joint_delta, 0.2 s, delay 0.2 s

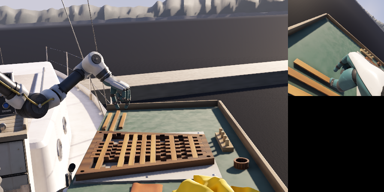R joints 38 9 78 -22 -91 47, 580 -380 75, 1 -1 -100, 56 -83 1, 10, tips 15 29 125, 15 64 126, 6 43 74, -10 40 66, -21 39 59. Torso joints 391. Base. Camera -584 -1374 448, 78 59 -21, 59 -81 -5

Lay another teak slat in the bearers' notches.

R500501500501500500499t500500500i501499500m500500500r500500500l500500500 B500500508
